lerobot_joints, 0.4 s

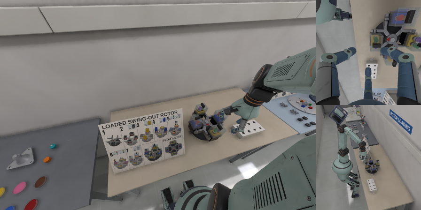R joints 46 -7 122 7 58 -19, 230 -235 251, 0 -1 -100, 86 -51 0, 67, tips 0 -42 147, 36 21 147, -36 20 147. Torso joints 255. Base. Camera 51 188 683, 66 -18 -73, -27 -96 0
{"j1.pos": 46.2, "j2.pos": -6.8, "j3.pos": 122.3, "j4.pos": 7.0, "j5.pos": 58.1, "j6.pos": -19.1, "grip.pos": 47, "thumb_x.pos": 0.0, "thumb_y.pos": -41.6, "thumb_z.pos": 146.8, "index_x.pos": 36.1, "index_y.pos": 20.8, "index_z.pos": 146.5, "middle_x.pos": -35.9, "middle_y.pos": 20.4, "middle_z.pos": 147.0, "t1.pos": 254.7, "forward.pos": 0.0, "left.pos": 0.0, "turn_left.pos": 0.0}

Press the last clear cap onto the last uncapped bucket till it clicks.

{"done": true}
